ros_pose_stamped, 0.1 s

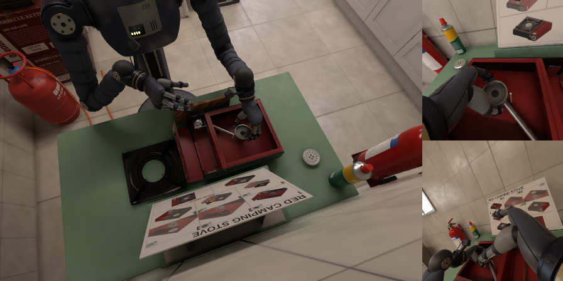R 425 37 310, 34 88 -33, 91 -22 36, 96, tips 15 -12 123, 24 105 124, 6 106 125, -10 40 66, -21 39 60. L 533 220 81, 18 -37 -91, -92 -39 -3, 63, tips 15 -6 124, 24 -85 125, 7 -85 126, -10 -43 56, -22 -41 51. Base. Camera 821 -62 902, -35 16 -92, 41 91 1
right_pose: {position: {x: 0.4247, y: 0.0373, z: 0.3096}, orientation: {x: -0.569, y: -0.583, z: -0.533, w: 0.227}}
right_gripper: {position: 0.0960}
right_thumb: {thumb_x: 0.0151, thumb_y: -0.0123, thumb_z: 0.1230}
right_index: {index_x: 0.0240, index_y: 0.1054, index_z: 0.1244}
right_middle: {middle_x: 0.0061, middle_y: 0.1063, middle_z: 0.1253}
right_ring: {ring_x: -0.0099, ring_y: 0.0402, ring_z: 0.0663}
right_little: {little_x: -0.0214, little_y: 0.0390, little_z: 0.0598}
left_pose: {position: {x: 0.5331, y: 0.2199, z: 0.0813}, orientation: {x: 0.814, y: -0.542, z: 0.181, w: 0.105}}
left_gripper: {position: 0.0634}
left_thumb: {thumb_x: 0.0149, thumb_y: -0.0063, thumb_z: 0.1245}
left_index: {index_x: 0.0240, index_y: -0.0845, index_z: 0.1255}
left_middle: {middle_x: 0.0066, middle_y: -0.0849, middle_z: 0.1256}
left_ring: {ring_x: -0.0098, ring_y: -0.0430, ring_z: 0.0562}
left_little: {little_x: -0.0220, little_y: -0.0414, little_z: 0.0512}
base: {forward: 0.0000, left: 0.0000, turn_left: 0.000}

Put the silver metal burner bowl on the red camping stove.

right_thumb: {thumb_x: 0.0149, thumb_y: -0.0120, thumb_z: 0.1231}
right_index: {index_x: 0.0241, index_y: 0.1054, index_z: 0.1243}
right_middle: {middle_x: 0.0060, middle_y: 0.1063, middle_z: 0.1253}
right_ring: {ring_x: -0.0099, ring_y: 0.0405, ring_z: 0.0664}
right_little: {little_x: -0.0215, little_y: 0.0393, little_z: 0.0594}
left_pose: {position: {x: 0.5332, y: 0.2199, z: 0.0810}, orientation: {x: 0.814, y: -0.542, z: 0.181, w: 0.105}}
left_gripper: {position: 0.0682}
left_thumb: {thumb_x: 0.0149, thumb_y: -0.0033, thumb_z: 0.1255}
left_index: {index_x: 0.0240, index_y: -0.0875, index_z: 0.1255}
left_middle: {middle_x: 0.0066, middle_y: -0.0879, middle_z: 0.1256}
left_ring: {ring_x: -0.0100, ring_y: -0.0426, ring_z: 0.0558}
left_little: {little_x: -0.0213, little_y: -0.0406, little_z: 0.0519}
